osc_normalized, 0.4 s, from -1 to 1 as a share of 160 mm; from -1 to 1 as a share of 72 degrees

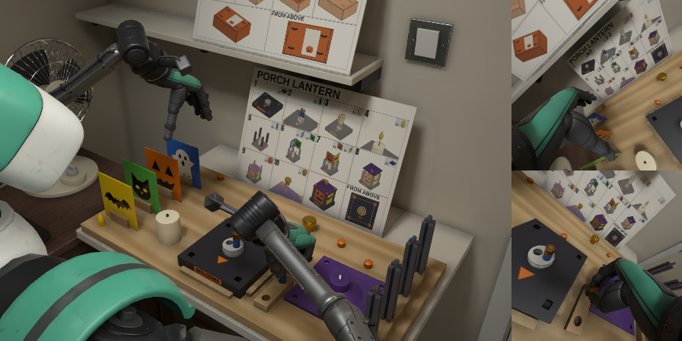R 498 -116 899, 2 0 -100, 100 -1 2, 6, tips 15 36 124, 24 56 125, 6 57 125, -10 40 62, -21 39 56. L 568 171 1091, 0 0 -100, -100 0 0, 96, tips 15 12 123, 21 -106 124, 4 -106 125, -13 -107 122, -28 -104 102. Base. Camera -119 -508 1556, 69 51 -52, 59 -81 0

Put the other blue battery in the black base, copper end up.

[0.001, 0.004, 0.102, 0.000, 0.000, 0.000, 1.00, 0.000, 0.000, 0.000, 0.000, 0.000, 0.000, 0.000, 0.000, 0.000, 0.001, 0.003, -0.017, -0.003, 0.002, -0.013, 0.000, 0.000, 0.000, 0.000, 0.000, 0.000, -1.00, 0.000, 0.000, 0.000, 0.000, 0.000, 0.000, 0.000, 0.000, 0.000, 0.000, 0.000, 0.000, 0.000, 0.000, 0.000, 0.000, 0.000, 0.000]
